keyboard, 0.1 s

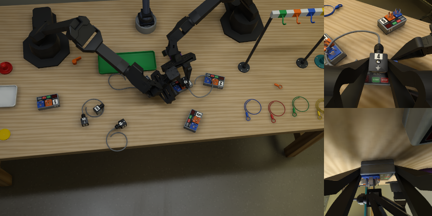R 150 1391 705, 63 70 35, -48 -1 88, 54. L 187 1352 717, 32 76 -56, -87 2 -49, 27. Camera 1412, 6 92 40, 100 -7 0

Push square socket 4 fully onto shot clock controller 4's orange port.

R> x4 L> f2 x4
